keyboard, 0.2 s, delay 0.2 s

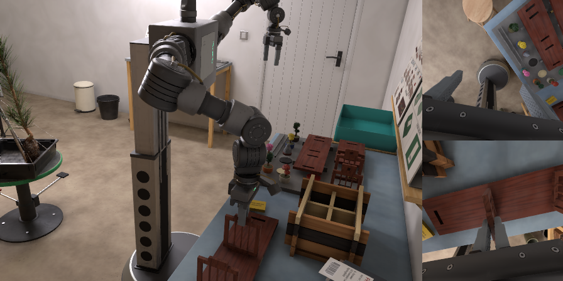R 114 591 804, 0 100 0, -41 0 -91, 9. L 302 308 1695, 0 100 0, 28 0 -96, 110. Base. Camera 732, 2 40 92, 100 -4 0

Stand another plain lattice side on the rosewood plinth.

R> x9
